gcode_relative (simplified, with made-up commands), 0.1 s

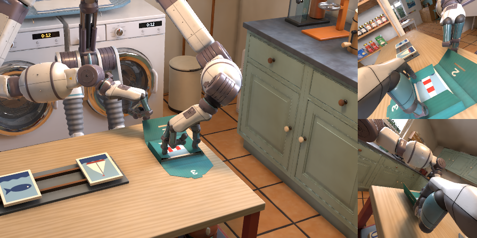R 499 56 55, 33 31 -89, 62 64 45, 0, tips 30 55 100, 26 59 153, 8 54 93. L 678 117 38, -12 0 -99, -1 100 0, 61, tips 23 -3 154, 22 -114 155, 9 -54 91. Base. Camera 2025 -499 937, -80 36 -47, 39 92 4

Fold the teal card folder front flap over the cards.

T1 G91 G1 X12.0 Y0.3 Z5.6 A0.4 B-0.7 C1.5 S0.0
T2 G91 G1 X0.0 Y0.0 Z0.0 A0.0 B0.0 C0.0 S61.3
